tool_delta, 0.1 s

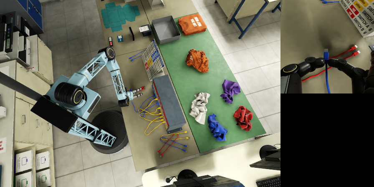R -185 1605 660, 15 70 70, 99 -15 -6, 6, tips 0 -18 159, 30 120 161, 0 11 161, -30 120 161. Camera 1659, -5 93 37, 100 5 0

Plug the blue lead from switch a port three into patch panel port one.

R500500500500500500494t500510494i500506495m500486492r500506494
